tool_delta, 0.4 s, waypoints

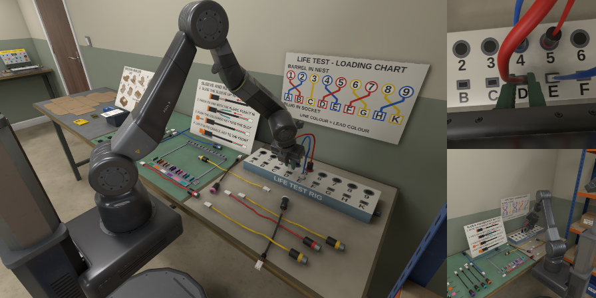R 248 517 756, 30 88 36, 76 0 -65, 16. Base. Camera 605, -1 51 86, 100 2 0

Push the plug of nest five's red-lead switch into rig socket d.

R497500508500499500484 B500500500
